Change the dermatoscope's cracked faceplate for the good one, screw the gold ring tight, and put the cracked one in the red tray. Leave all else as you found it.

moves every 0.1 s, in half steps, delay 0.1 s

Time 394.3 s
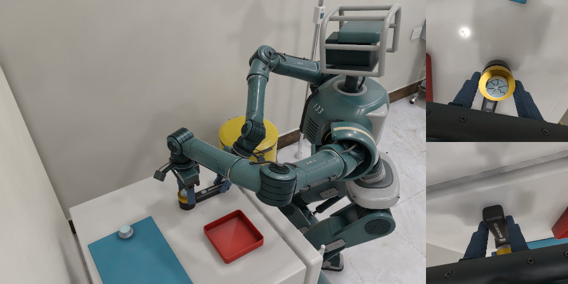C538 R498723464450582472549500413029e539651549 L472716451500600500442500582053e531659404

L500500500501386502500e504486502
L499500498500386500500
L500500500500388500500
L500500500500388500500
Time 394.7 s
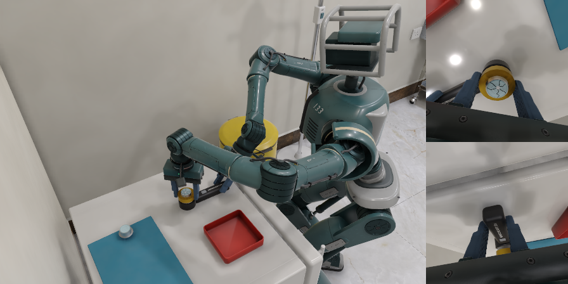C538 R498723464450582472549500413029e539651549 L472716451500600500401500511053e531657405

L500500500500394500500
L500500500500434500500
L500500500500476500500
hold
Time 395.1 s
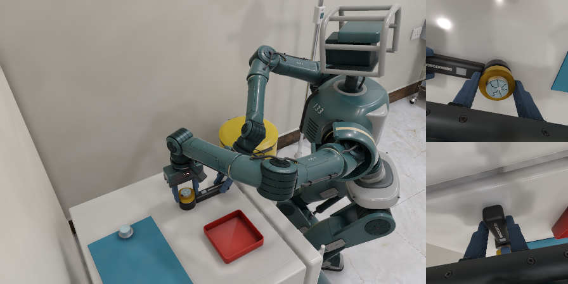C538 R498723464450582472549500413029e539651549 L472716451500600500412500452053e532656406

hold
L500500500500510500510e501494502
L500500500500526500509
L500500500500560500500
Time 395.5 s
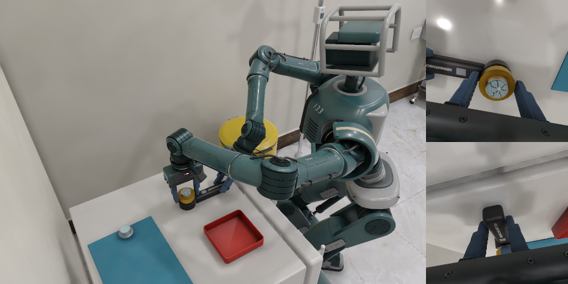C538 R498723464450582472549500413029e539651549 L472716451500600500410500456063e532655406

L500500500500592500500
L500500500500608500500
L500500500500612500500
L500500500500612500500e499504498
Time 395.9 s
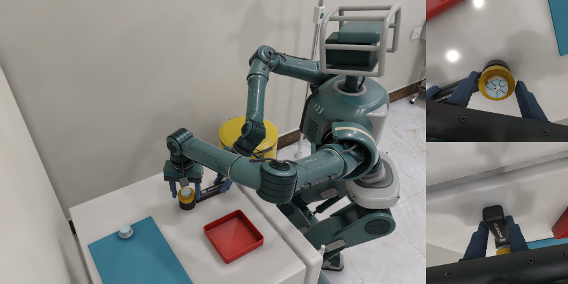C538 R498723464450582472549500413029e539651549 L472716451500600500403500523062e531657405

L500502500500610500500
L500500500500610500500
L501500497500610500500
L500500500500612500500
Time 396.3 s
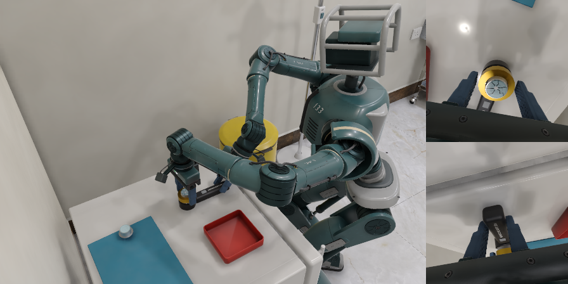C538 R498723464450582472549500413029e539651549 L472716451500600500451500587062e531659404

L500500500500612500500e498504501
L500500500498612501500
L500500500500612500500
L500500500499610498500
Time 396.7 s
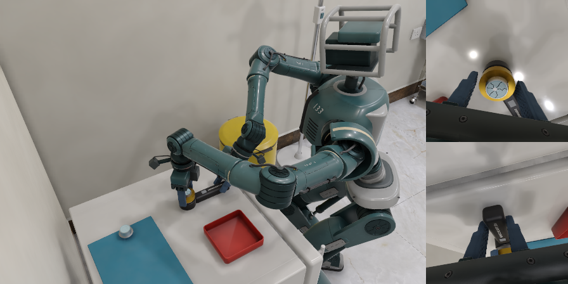C538 R498723464450582472549500413029e539651549 L472716451500600500532500595062e531660404

L500500500500610500500
L500500500500612500500e501504497
L500500500500612500500
L500500500500610500500
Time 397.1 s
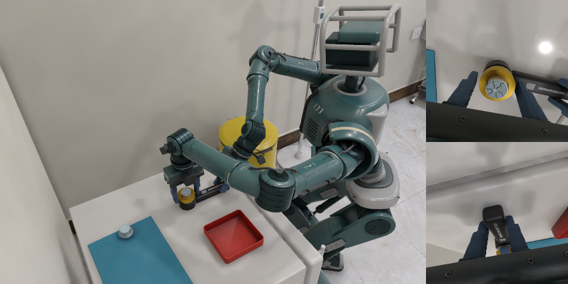C538 R498723464450582472549500413029e539651549 L472716451500600500591500540062e531662404

L500500500499610498500
L500500500499612498500e500502500
L500500500500610500500
L500500500500610500500
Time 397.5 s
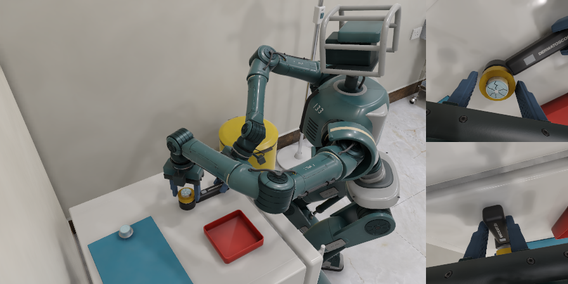C538 R498723464450582472549500413029e539651549 L472716451500600500592500460062e530664404

L500500500500604500480
L500500500500566500500
hold
L500500500499504498500
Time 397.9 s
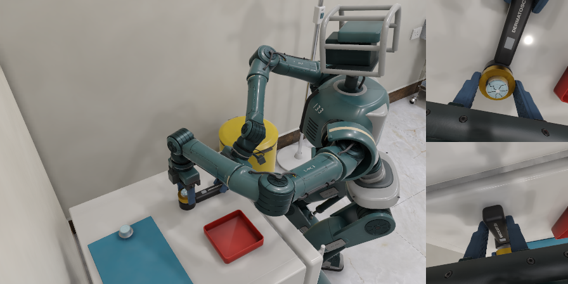C538 R498723464450582472549500413029e539651549 L472716451500600500553500415053e530665403

hold
hold
hold
L500502500501452502500e501490502
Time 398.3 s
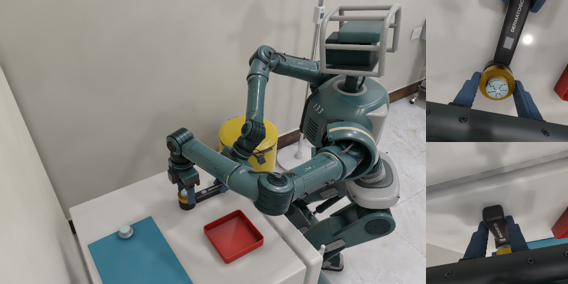C538 R498723464450582472549500413029e539651549 L472716451500600500553500415053e530665403

L500502500501406502500
L500500500500388500500
L500500500500386500500
L500500500500386500500
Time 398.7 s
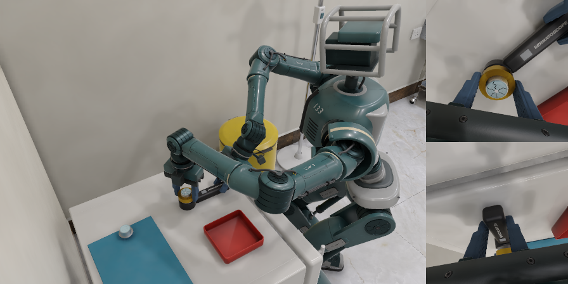C538 R498723464450582472549500413029e539651549 L472716451500600500594500465053e530664403

L500500500501388502500e501490502
L498500501501386502500
L498500501501386502500
L500500500500386500500
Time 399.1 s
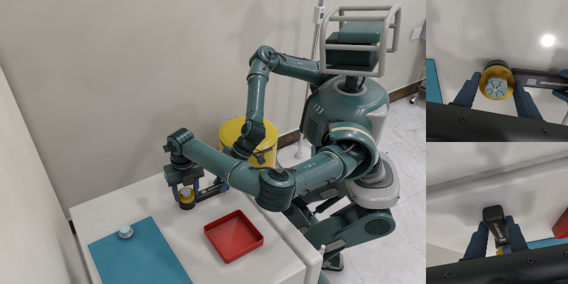C538 R498723464450582472548500412029e539651549 L472716451500600500588500547053e531662404

L500500500500388500500e503490501
L500500500500388500500
L500500500500386500500
L500500500501386502500e501492502
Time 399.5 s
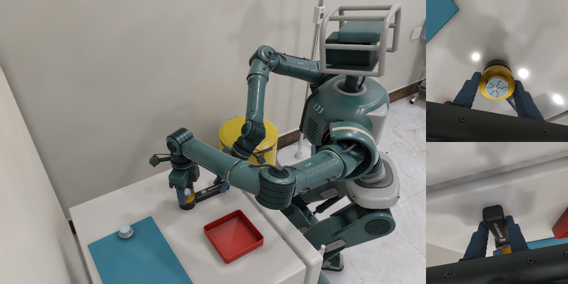C538 R498723464450582472548500412029e539651549 L472716451501600500523500597053e531661404

L498500501499388503500
L499500498498388501500
L499500498500388500500e501488504
L499500498500386500500
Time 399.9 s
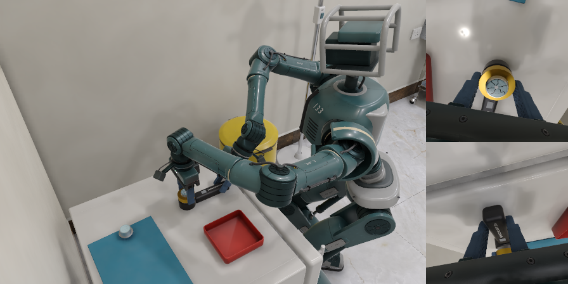C538 R498723464450582472549500413029e539651549 L472716451500600500442500582053e531659404

L500500500500386500500
L500500500501386502500
L500500500500386500500e502488503
L500500500500386500500
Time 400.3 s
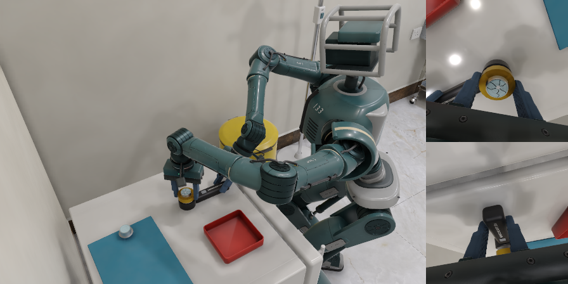C538 R498723464450582472549500413029e539651549 L472716451500600500401500510053e531657405

L498500501500396500500
L500500500500434500500
hold
hold
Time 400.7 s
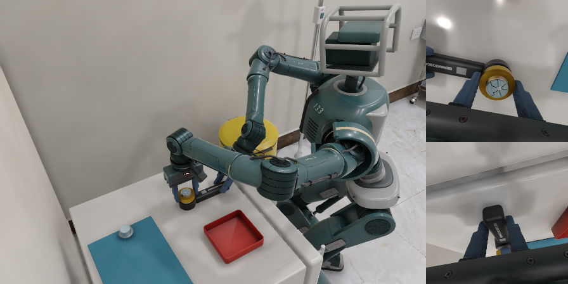C538 R498723464450582472549500413029e539651549 L472716451500600500413500451053e532655405

hold
L500500500500510500510
L500500500500526500500
L500500500500560500500
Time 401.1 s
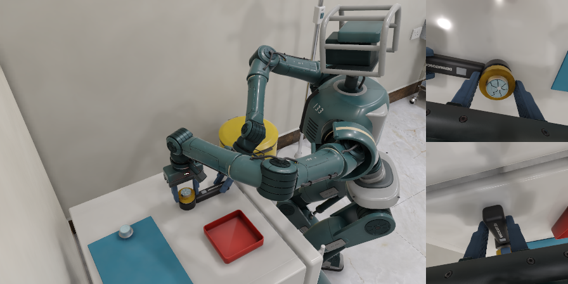C538 R498723464450582472549500413029e539651549 L472716451500600500410500456060e532655405

L500502500500592500500e499506498
L500502500500606500500
L500500500500610500500
L500500500500612500500
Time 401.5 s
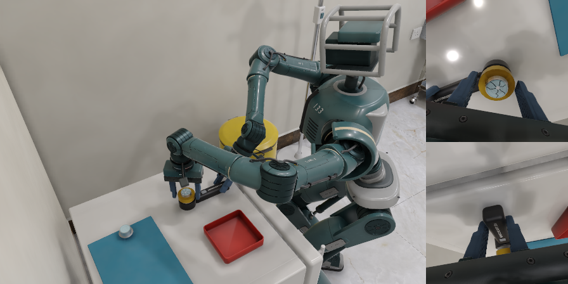C538 R498723464450582472549500413029e539651549 L472716451500600500402500522063e531657405

L500500500500612500500e499506498
L499500498500610500500
L500500500498610501500
L500500500500612500500
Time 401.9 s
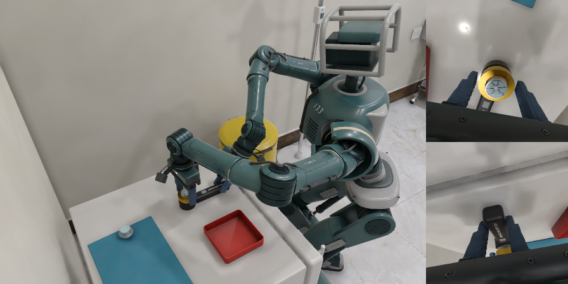C538 R498723464450582472549500413029e539651549 L472716451500600500450500587063e531659404

L500500500500612500500e499506498
L500500500500612500500
L500500500500610500500
L500500500499610498500
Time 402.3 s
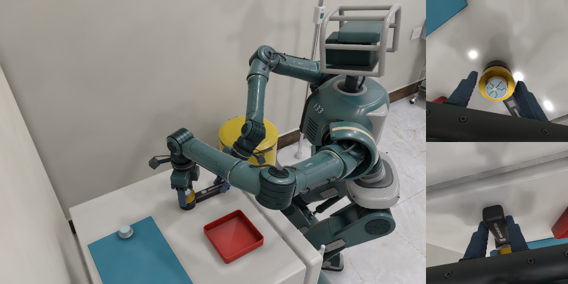C538 R498723464450582472549500413029e539651549 L472716451500600500531500595063e531661404

L500500500500612500500e500502500
L500500500500612500500
L500500500500612500500
L500500500500612500500
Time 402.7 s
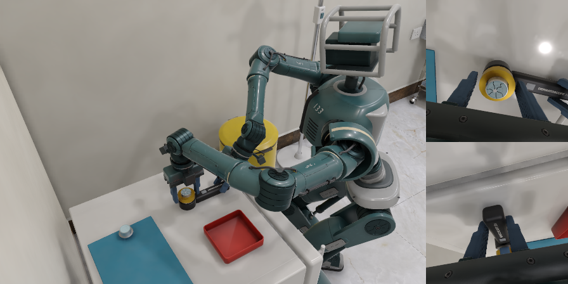C538 R498723464450582472549500413029e539651549 L472716452500600500591500541063e531662404

L502500499500610500500
L500500500500610500500e500498500
L500500500499612498500
L498498501499612498500
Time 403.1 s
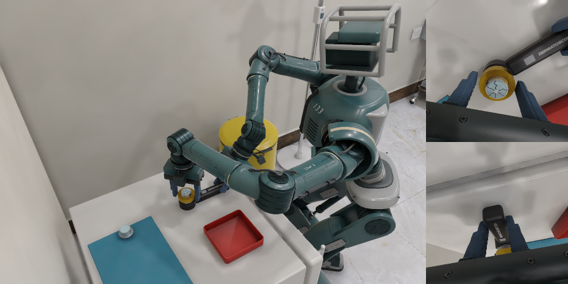C538 R498723464450582472549500413029e539651549 L472716451500600500592500460063e531663403

L500502500500604500479
L500500500500564500500
L502500499500524500500
L500500500
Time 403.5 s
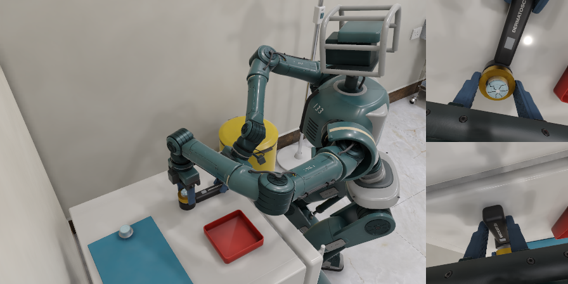C538 R498723464450582472549500413029e539651549 L472716451500600500553500415053e530665403

hold
hold
L500500500500452500500
L500500500500406500500e501492502
L500500500500388500500
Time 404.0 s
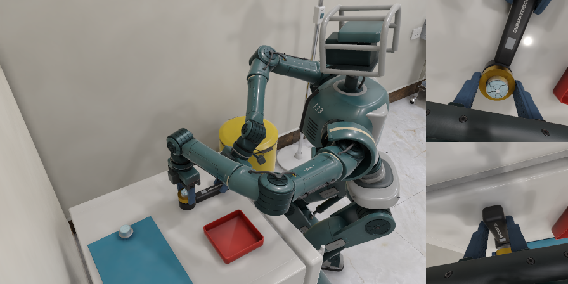C538 R498723464450582472549500413029e539651549 L472716451500600500564500423053e530665403

L500500500500388500500
L500500500501386502500
L498500501501386502500e501490502
L498500501500386500500
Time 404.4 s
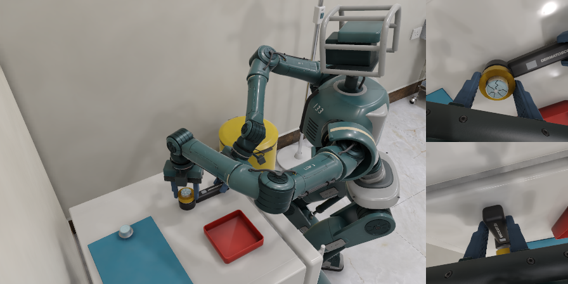C538 R498723464450582472549500413029e539651549 L472716451500600500600500497053e530664403

L500500500500388500500
L500500500498388501500
L500500500500386500500e502486503
L500500500501386502500
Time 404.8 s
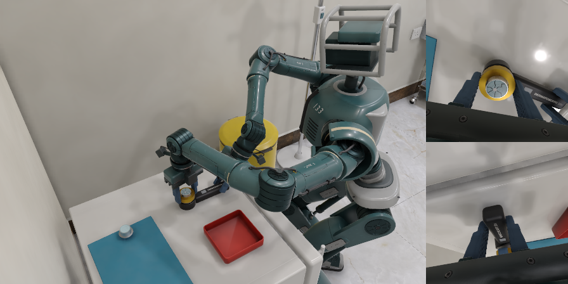C538 R498723464450582472548500412029e539651549 L472716451500600500569500573053e530662404

L500500500501386502500
L499500498500388500500
L500500500500388500500
L500500500498388501500e501488504
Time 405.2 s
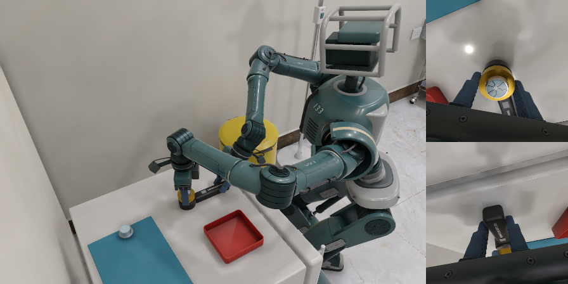C538 R498723464450582472548500413029e539651549 L472716451500600501491500600053e531660404

L500500500500386500500
L498500501500386500500
L499500498500386500500
L499500498500388500500e502486503
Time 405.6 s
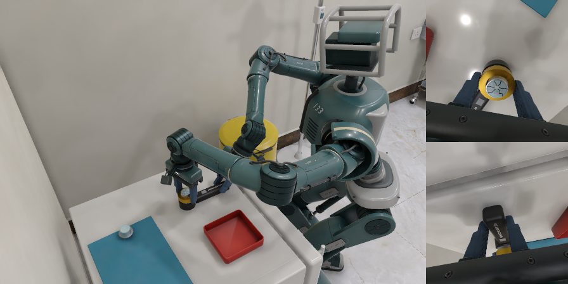C538 R498723464450582472549500413029e539651549 L472716451500600500419500559053e531658405

L500500500501388502500
L500500500498386501500
L500500500500394500500
L500500500500432500500
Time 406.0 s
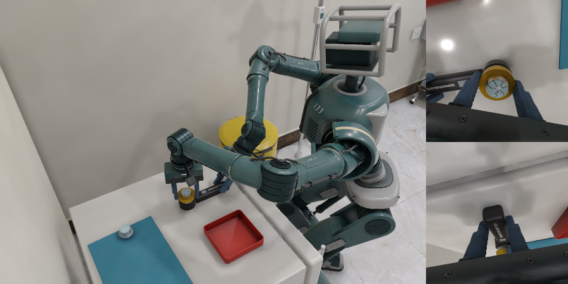C538 R498723464450582472549500413029e539651549 L472716451500600500402500479053e532656405

hold
hold
L500500500500500500500
hold
L500500500500502500510
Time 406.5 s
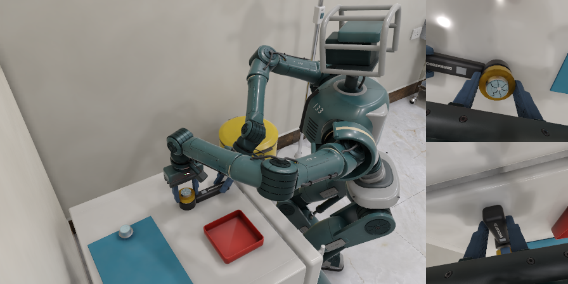C538 R498723464450582472549500413029e539651549 L472716451500600500413500451053e532655405

L500500500500510500509
L500500500500524500500
L500500500500558500500
L500500500500592500500e497502502
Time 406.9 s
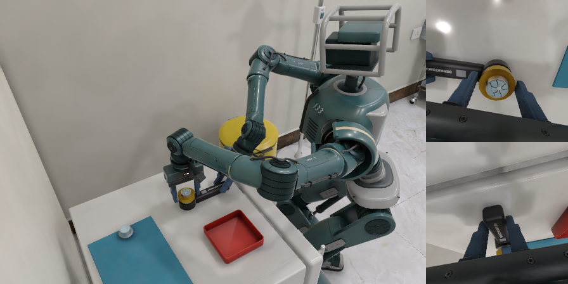C538 R498723464450582472549500413029e539651549 L472716451500600500407500464062e532656405

L500500500499608498500
L500500500500612500500
L500502500500612500500
L500500500500612500500
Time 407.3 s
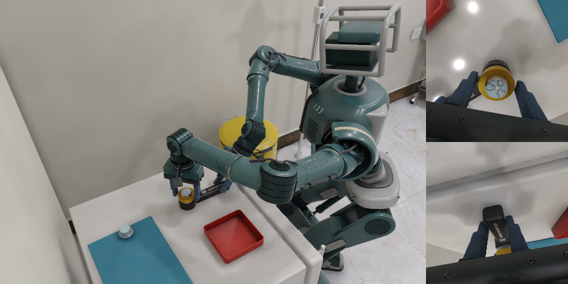C538 R498723464450582472549500413029e539651549 L472716451500600500409500542062e531657405

L500500500500612500500
L500500500500610500500e499506498
L500500500500612500500
L500500500500612500500
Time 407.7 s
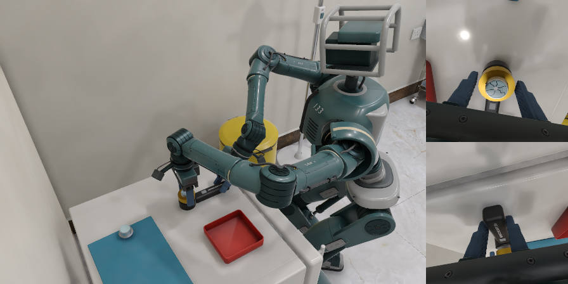C538 R498723464450582472549500413029e539651549 L472716451500600500470500595062e531660404

L500500500500610500500
L500500500499610498500e498502501
L500500500500612500500
L500500500500610500500
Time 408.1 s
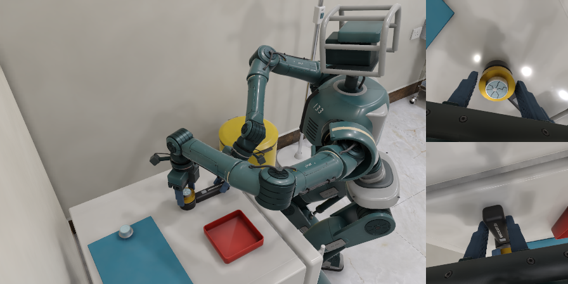C538 R498723464450582472549500413029e539651549 L472716451500600500550500587062e531661404

L500500500500612500500
L500500500500612500500e500502500
L500500500500610500500
L500498500500610500500
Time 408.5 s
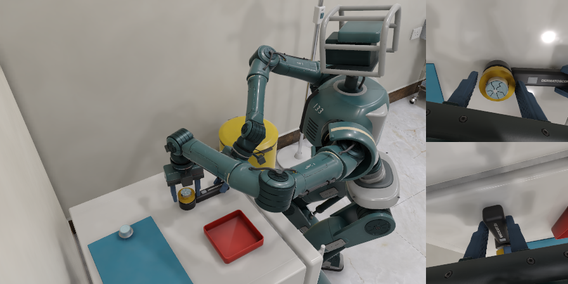C538 R498723464450582472549500413029e539651549 L472716451500600500598500521062e531663404

L499500498499612498500
L500500500500612500500
L500500500500610500500e498500501
L500500500500602500480
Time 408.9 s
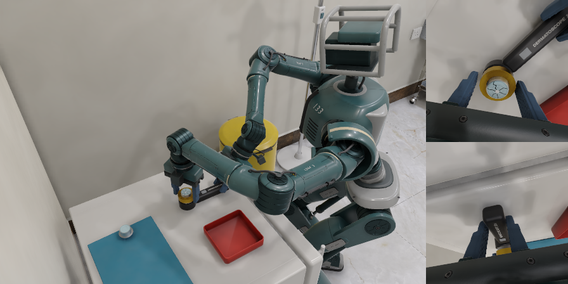C538 R498723464450582472549500413029e539651549 L472716451500600500582500442062e530664403

L500500500500566500500
hold
hold
hold
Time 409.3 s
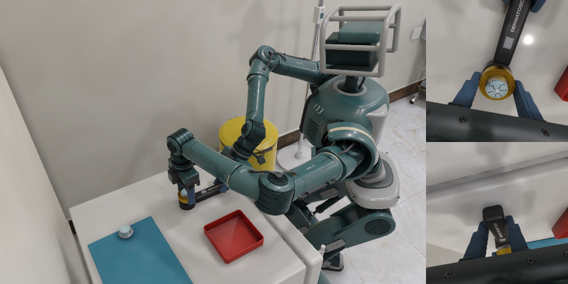C538 R498723464450582472549500413029e539651549 L472716451500600500553500415053e530664403

hold
L500500500500454500500
L500500500500406500500
L500500500500388500500
L500500500500388500500e501490502
